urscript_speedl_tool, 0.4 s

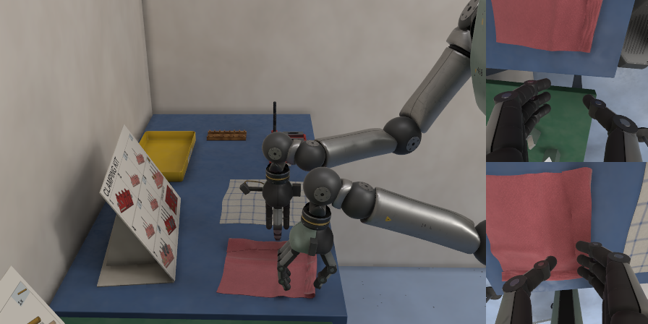R 77 777 1213, 1 100 1, 6 -2 100, 31, tips 0 -25 145, 23 22 147, 0 23 146, -23 23 147. L 118 751 966, -14 99 1, 99 14 -8, 50, tips 0 34 145, 23 -33 146, 0 -33 147, -23 -33 147. Base. Camera 1699, -1 43 90, 100 2 0

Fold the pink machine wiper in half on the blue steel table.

speedl(in_tool([0.012, 0.000, 0.007, 0.00, 0.00, 0.00]), a=5) # right
rq_move(192) # right
set_thumb([0.000, 0.000, 0.000]) # right
set_index([0.000, 0.000, 0.000]) # right
set_middle([0.000, 0.000, 0.000]) # right
set_ring([0.000, 0.000, 0.000]) # right
speedl(in_tool([0.000, -0.011, 0.008, -0.01, 0.00, 0.00]), a=5) # left
rq_move(154) # left
set_thumb([0.000, 0.000, 0.000]) # left
set_index([0.000, 0.000, 0.000]) # left
set_middle([0.000, 0.000, 0.000]) # left
set_ring([0.000, 0.000, 0.000]) # left
set_base([0.146, 0.000, 0.009])
